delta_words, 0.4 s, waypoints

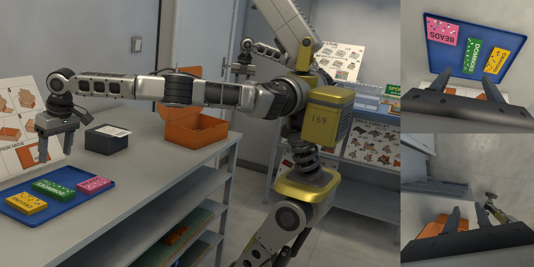R 225 349 1791, 0 100 0, 99 0 -11, 35. L -357 421 989, -13 99 7, -51 0 -86, 70. Base. Camera 540, 3 31 95, 100 -10 0

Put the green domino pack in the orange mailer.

R right 0 L left 3 down 1 near 4 ccw 2 open 3 B500500500
